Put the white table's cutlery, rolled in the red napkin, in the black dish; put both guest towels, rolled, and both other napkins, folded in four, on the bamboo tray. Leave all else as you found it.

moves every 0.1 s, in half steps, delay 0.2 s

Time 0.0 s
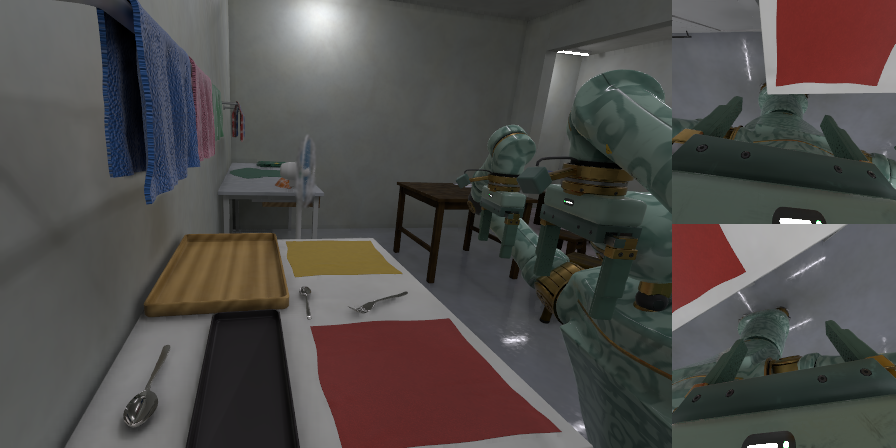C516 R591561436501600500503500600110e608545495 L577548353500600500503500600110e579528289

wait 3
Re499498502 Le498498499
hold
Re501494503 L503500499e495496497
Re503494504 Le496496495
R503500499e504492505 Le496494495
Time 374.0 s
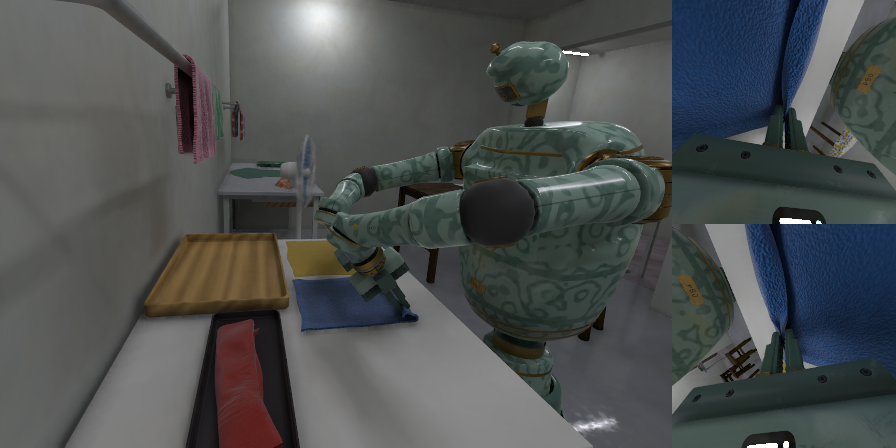C516 R534593458561579512423562482006e523540520 L541593423559579516577439518005e553526362

hold
hold
hold
R501500498
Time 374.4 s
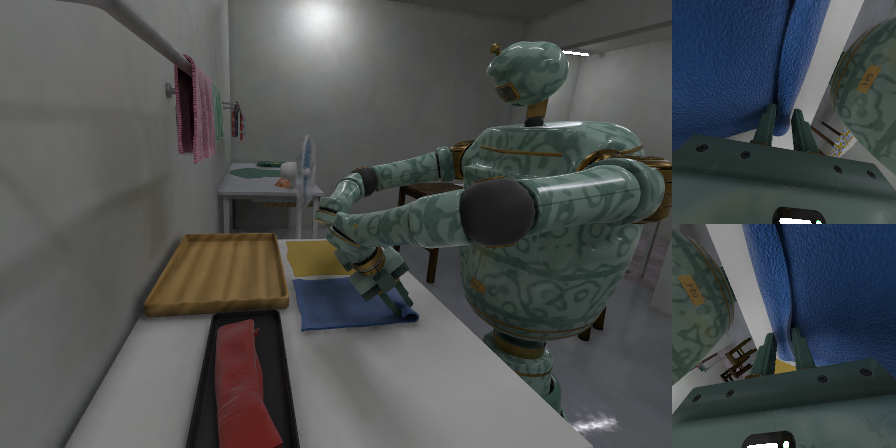C516 R534593458561579512423562482023e523540521 L541593423559579516577439518023e553525363

hold
hold
hold
R492498498499500506500 L494500499499500506500
R483498498498500512500 L484498496498500512500
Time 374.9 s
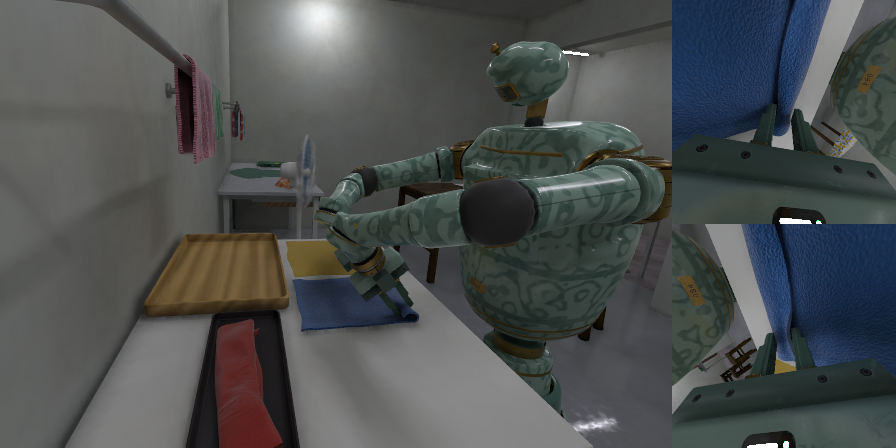C516 R534593458561579512423562482023e523540520 L541593423560579516577439518023e553525363

R480494496496500520500 L480494496496500520500
R480488496495500527500 L480488496495500527500e504470489
R488480498493500530500 L486482497493500530500
R496478500493500533500 L496478498492500532500
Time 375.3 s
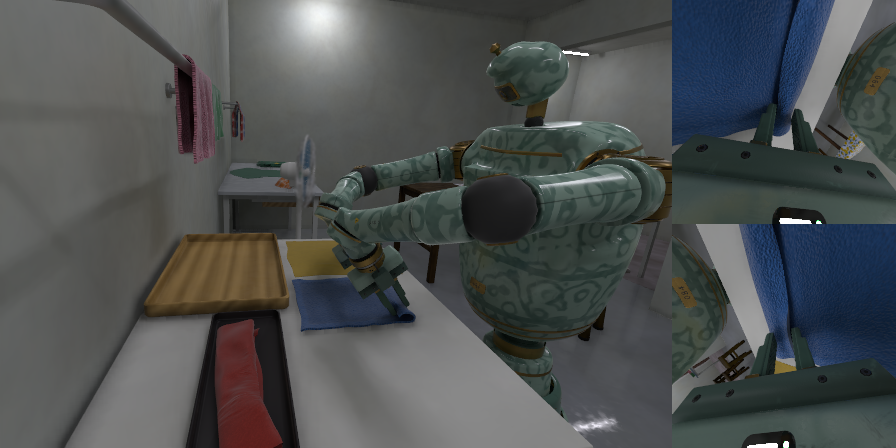C516 R530593457551585510417552481023e522538522 L538592422550585514583448519023e554522361

R503478499493500533500e503494524 L504478502493500533500
R509480500492500532500e503496524 L508482502493500533500
R517488502492500532500 L514488503492500532500
R519492506493500533500 L520492504492500532500
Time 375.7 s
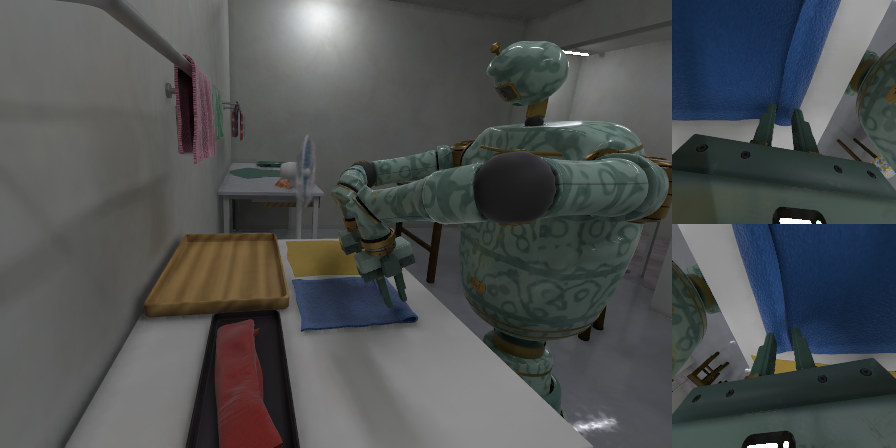C516 R529588457529596505407529479023e523536527 L537588422528596509593471522023e556514356

R524496506494500531500 L525494504492500532500
R525496504494500531500 L527496505493500530500
R521496503496500525500 L522496505496502525500
R516496504496500516500 L514496503498502517500
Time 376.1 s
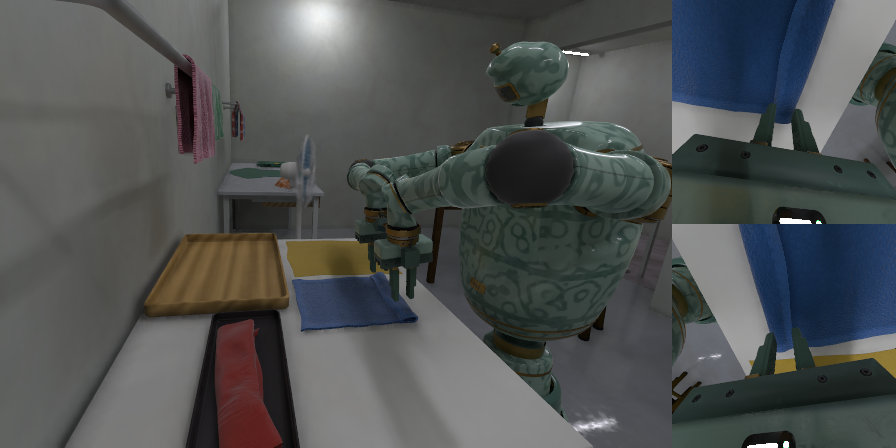C516 R534587458505600499403505478023e523535531 L541587423504600502597496523023e557508355

R508498502498500508500 L508498502498500508500
hold
L500500500500500500500
hold
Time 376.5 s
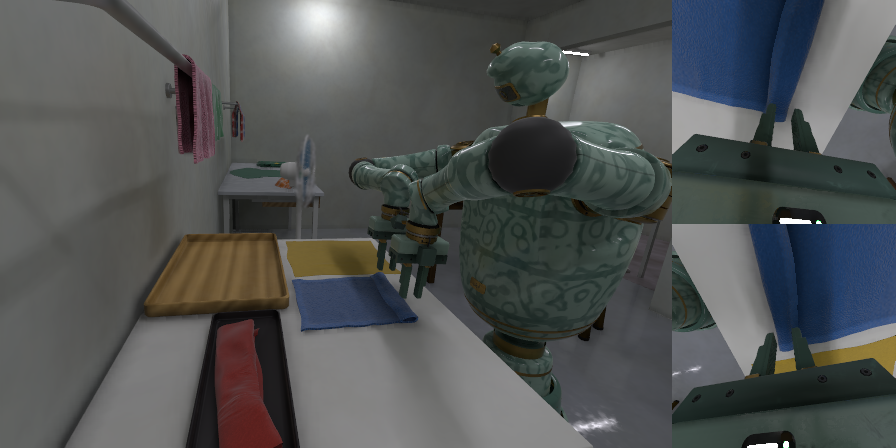C516 R536586459494600497403493478023e523534531 L544586424493600500597507522023e557507356

R502500501500500500524 L500500500500500500525
R499504502 L499504502
R496510503 L496510500
R494516506 L491516500501500498500
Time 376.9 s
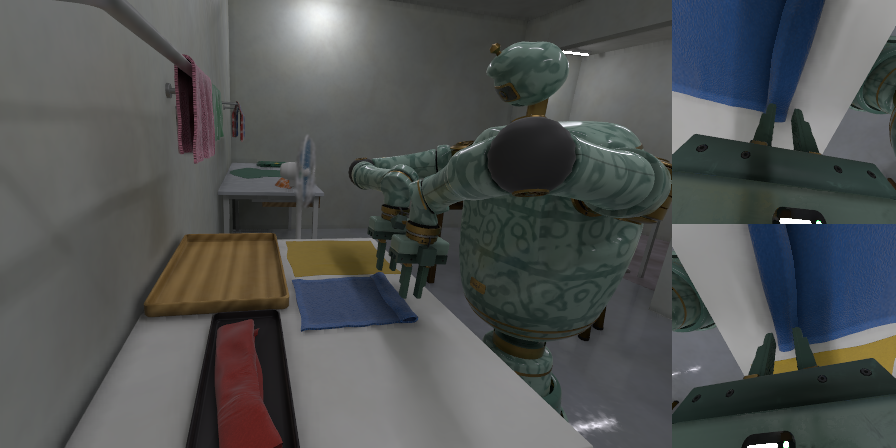C516 R536587459494600497403493478047e523535531 L544586423493600500597507522023e557507356

R491520509501500498500 L489520499
R492522507 L491520500501500498500
R495520504501500498500 L493520501
R498520504499498497500 L497520501499500497500
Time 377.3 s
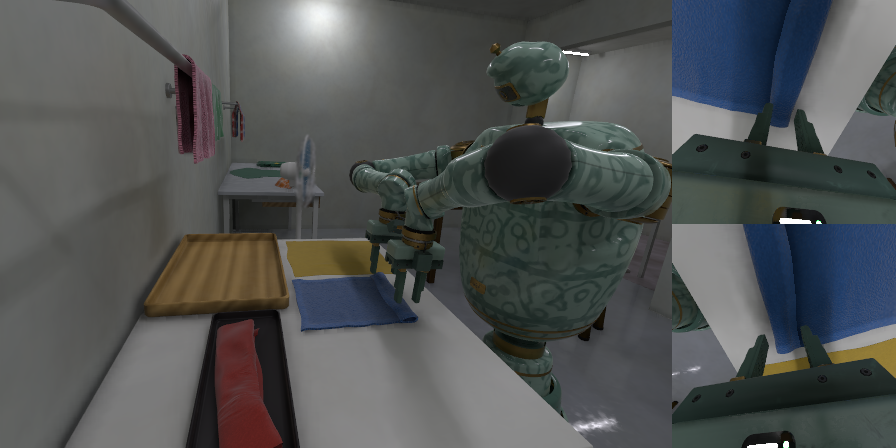C516 R535590460495600497403494478047e524538533 L542590423494600500597506522048e557511356

R499520502499500497500 L500520500
R500518500501500498500 L502516501501500498500
R502512501 L500512500
R502506501
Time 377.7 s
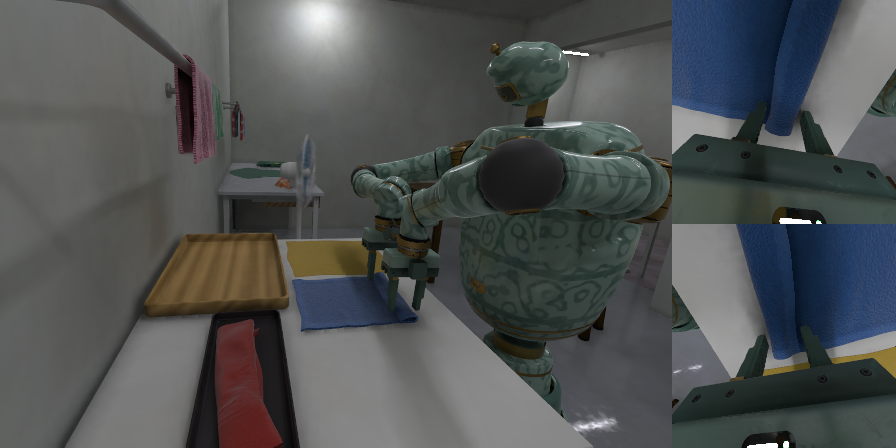C516 R534595461497600497403496478047e525541534 L541595424496600500597504522048e556514357

hold
hold
hold
R501498498500500500497 L502500501500500500497
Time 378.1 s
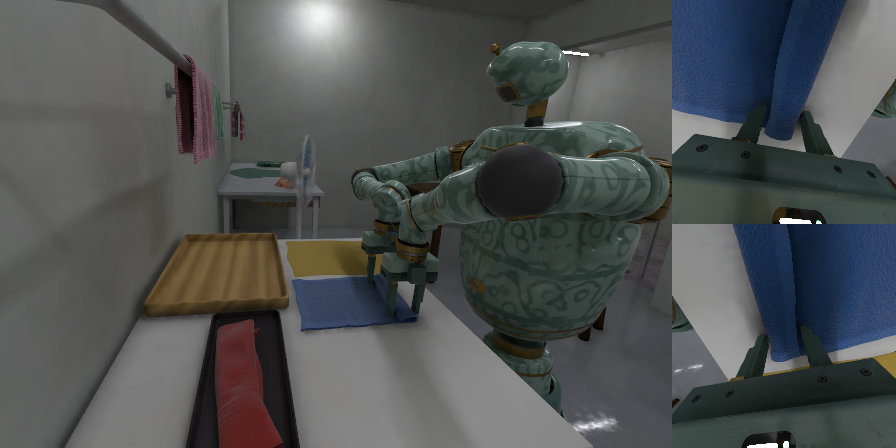C516 R534596461497600498403496478047e526542534 L541596424496600501597504522048e556515357

Re503508499
R502500501500500500497 L502498501500500500497
R502500501
R500498500500500500497 L501498498500500500497
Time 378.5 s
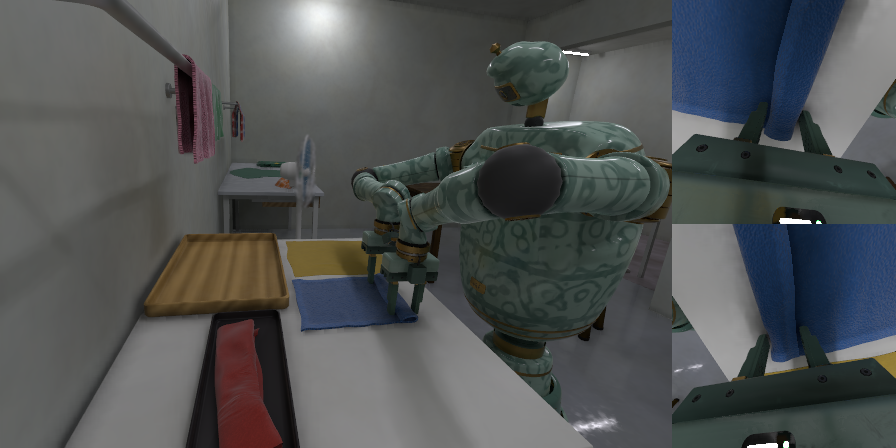C516 R534596461497600498403497478041e526543534 L541596424496600501597504522042e556515357

L501500498
R500500500500500500497 L500500500500500500497
R502500501
R502498501500500500497 L502498501500500500497
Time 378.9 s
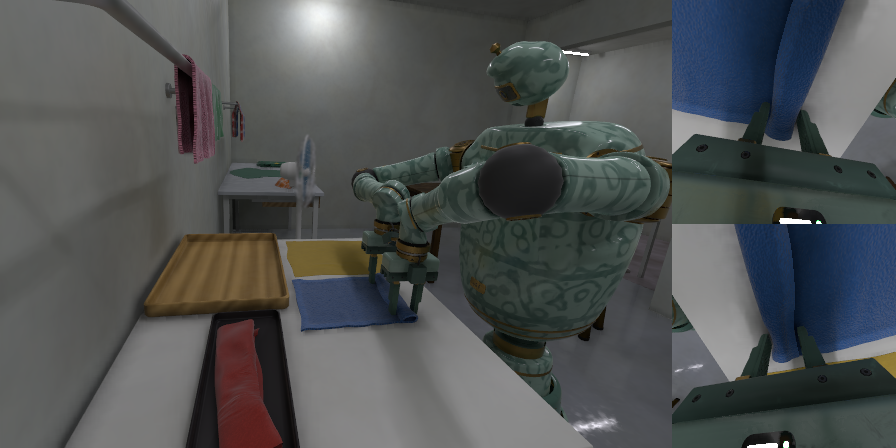C516 R534596460497600498403497478035e526543534 L541596423496600501597504522036e556515357

hold
R500500500500500500497 L500500500500500500497
L500500500
R500500500500500500497 L502500501500500500497
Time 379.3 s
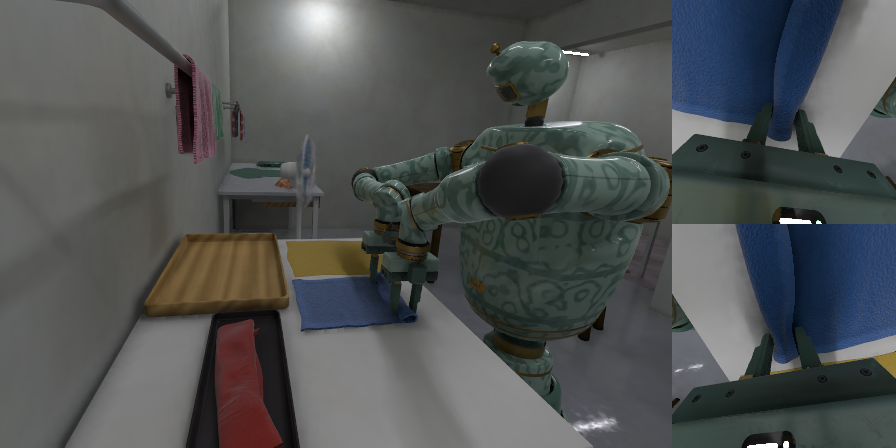C516 R534596461497600498403497478029e526543534 L541596424496600501597503522030e556515357

hold
R503498499500500500497 L500498500500500500497
hold
R500500500500500500497 L500500500500500500497
